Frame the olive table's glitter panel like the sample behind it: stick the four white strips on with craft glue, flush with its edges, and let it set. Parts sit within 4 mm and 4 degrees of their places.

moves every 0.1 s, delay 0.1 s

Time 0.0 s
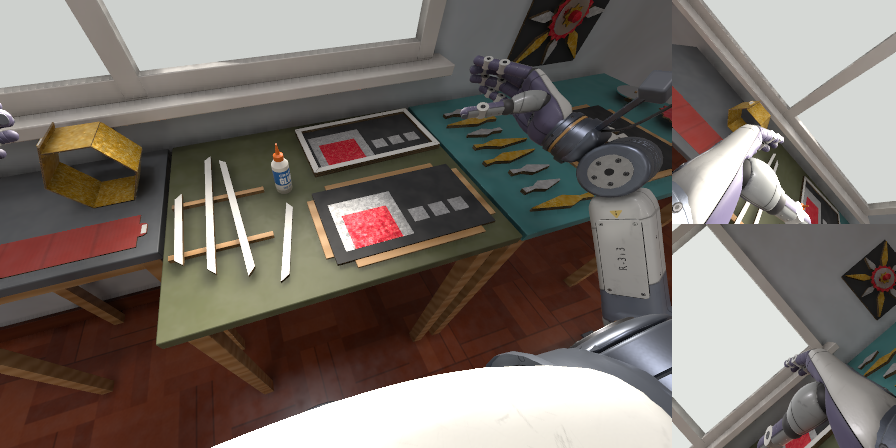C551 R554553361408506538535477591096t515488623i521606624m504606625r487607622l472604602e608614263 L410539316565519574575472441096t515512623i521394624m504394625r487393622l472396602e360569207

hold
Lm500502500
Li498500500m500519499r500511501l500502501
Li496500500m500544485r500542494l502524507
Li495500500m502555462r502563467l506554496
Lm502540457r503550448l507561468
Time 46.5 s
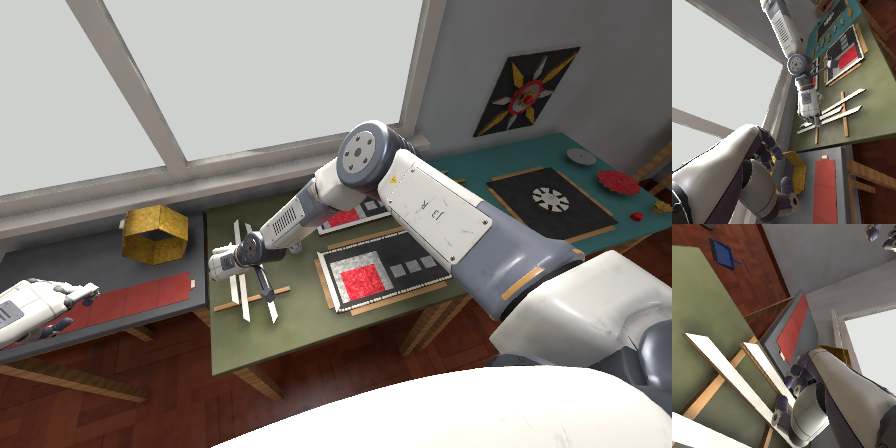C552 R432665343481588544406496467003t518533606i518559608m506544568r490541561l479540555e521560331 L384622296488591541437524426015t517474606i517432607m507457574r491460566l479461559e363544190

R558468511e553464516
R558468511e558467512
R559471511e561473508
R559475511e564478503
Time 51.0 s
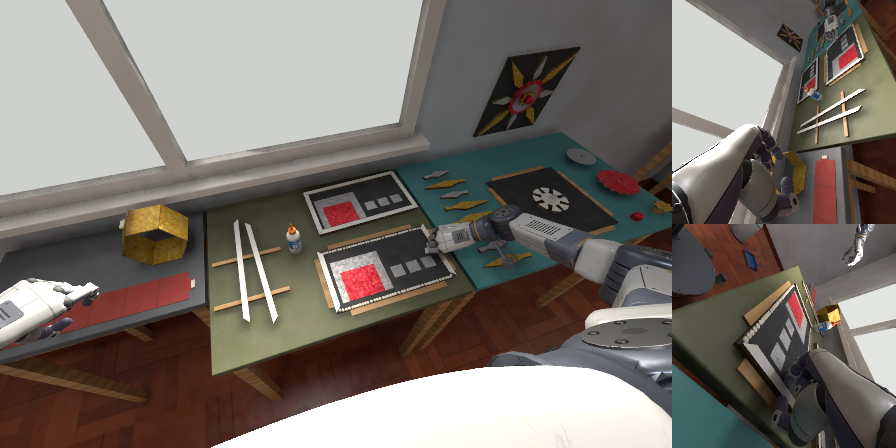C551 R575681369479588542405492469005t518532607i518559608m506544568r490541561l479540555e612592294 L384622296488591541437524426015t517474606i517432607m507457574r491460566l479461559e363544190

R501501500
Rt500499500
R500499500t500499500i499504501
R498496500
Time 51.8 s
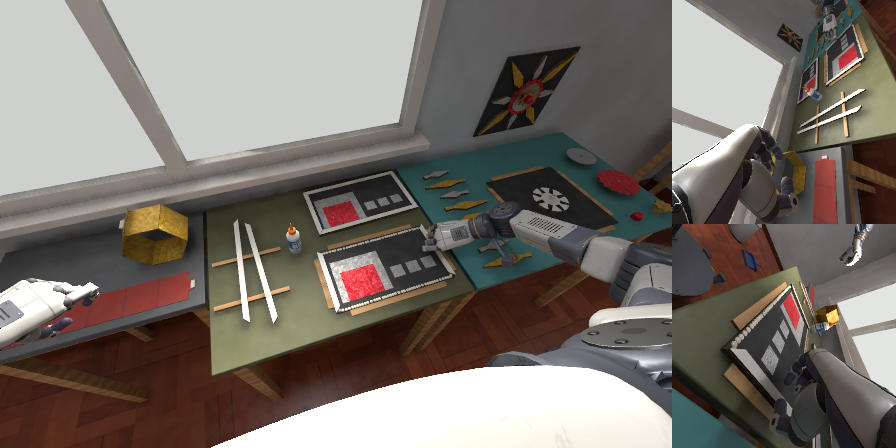C552 R570676368479588542405492469011t518529607i517566608m506544571r490541563l478540557e615589293 L383622296488591541437524426015t517474606i517432607m507457574r491460566l479461559e363544190

R449477493m500500503r500500502l500500502
R438479492r500500502e500491507
R432484491501500500500r500500502e494496512
R429487491501500499500l500499501
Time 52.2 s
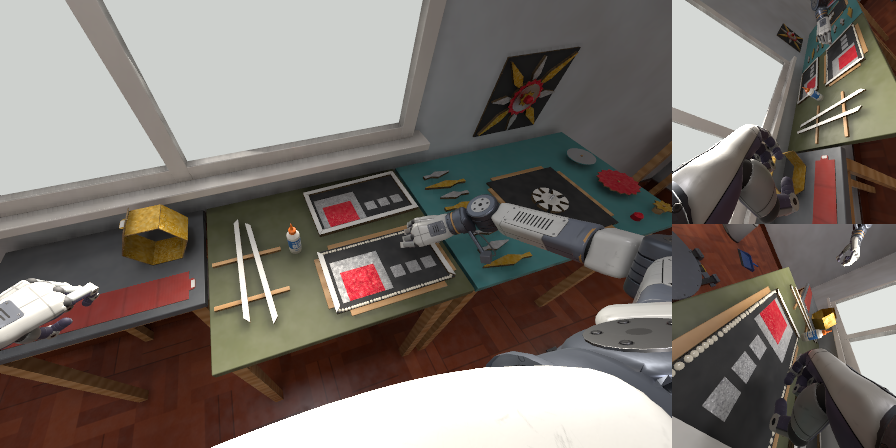C551 R548668366480588543405494469011t518529607i517566608m506543574r490541565l478540559e616585295 L383622296488591541437524426015t517474606i517432607m507457574r491460566l479461559e363544190

R427489490m500500501
R428490491l501499501
R428490491500501500500
R428490491500501499500e469505530
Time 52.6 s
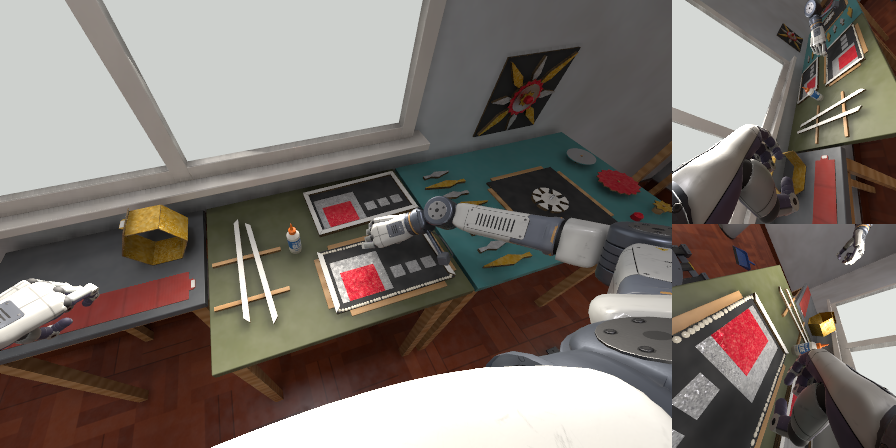C551 R521664362482588543405495469011t518529607i517566608m506543574r490541566l479539560e608588303 L383622296488591541437524426015t517474606i517432607m507457574r491460566l479461559e363544190

R427490490e464506531
R428490490500500499500
R428492490
R428493490500501499500
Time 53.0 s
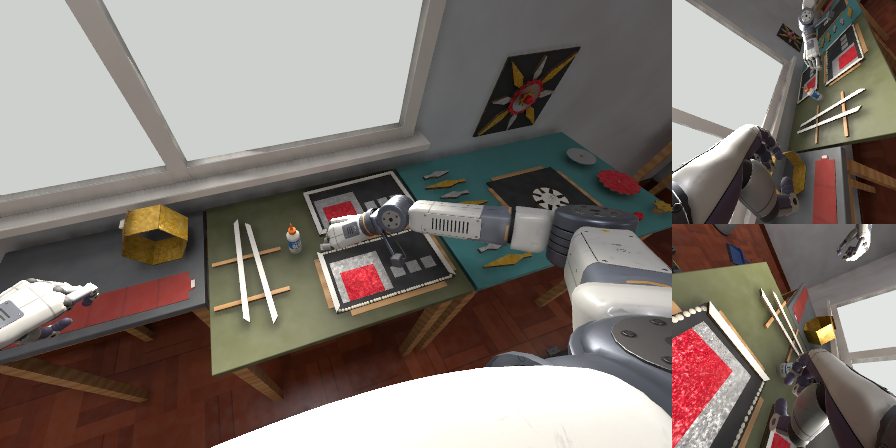C552 R493660359483588544405497469011t518529607i517566608m506543574r490541566l479539560e593591314 L383622296488591540437524426015t517474606i517432607m507457574r491460566l479461559e363544190

R429498491
R430502492501501499500
R430509491501500499500
R430514491501500499500
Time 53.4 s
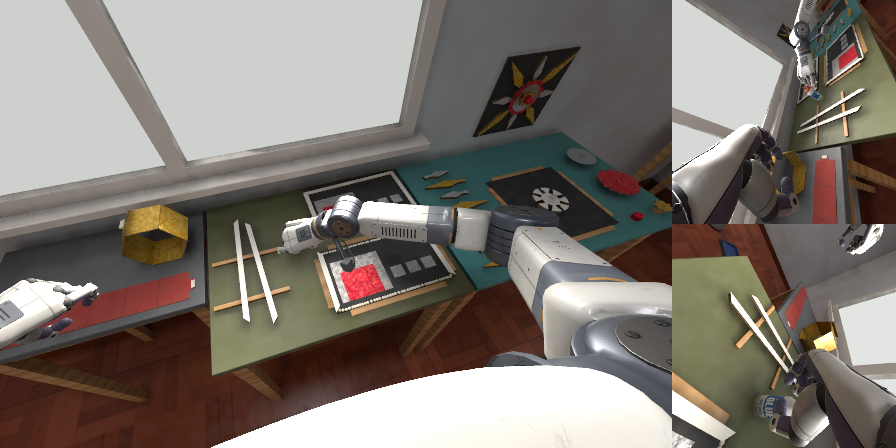C552 R465661355485588544405498470011t518529607i517566608m506543574r490541566l479539560e571600320 L383622296488591540437524426015t517474606i517432607m507457574r491460566l479461559e363544190

R431519490
R434521491
R441521492501500499500
R450518493
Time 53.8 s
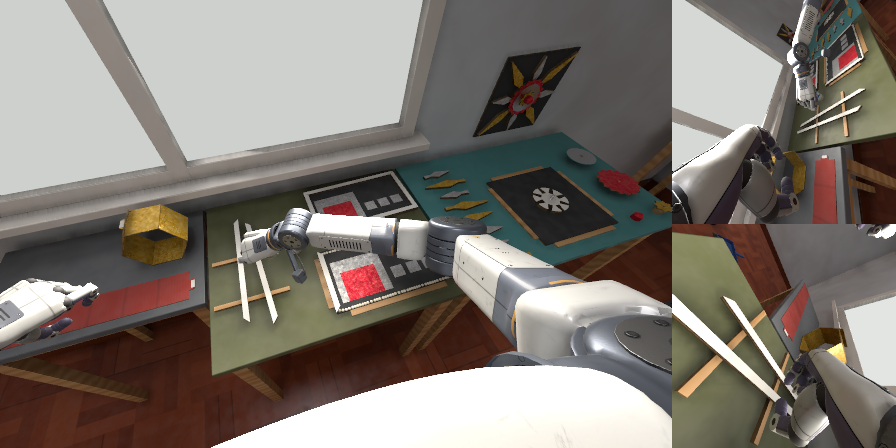C552 R440668352486588544405499470011t518529607i517566608m506543574r490541566l479539560e546606318 L384622296488591540437524426015t517474606i517432607m507457574r491460566l479461559e363544190

R463514495
R477510497
R488506499
hold
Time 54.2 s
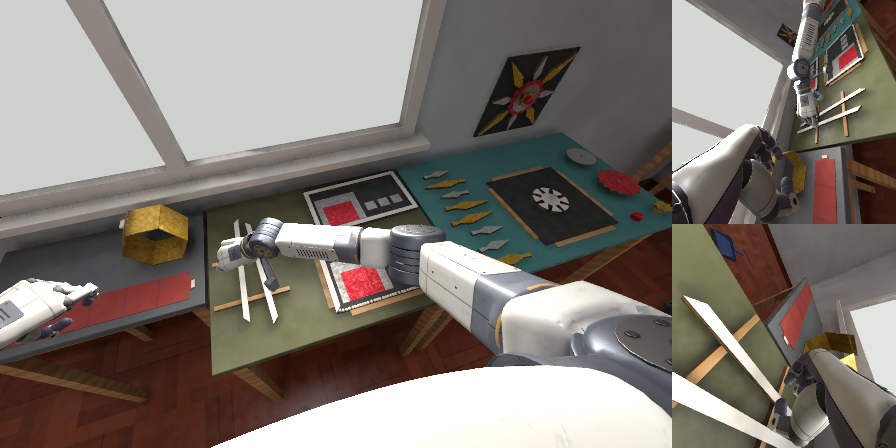C551 R429673351486588545404500470011t518529607i517566608m506543574r490541566l479539560e533607316 L384622296488591541437524426015t517474606i517432607m507457574r491460566l479461559e363544190

R499501500
hold
hold
R499505503
R498511506500501500500
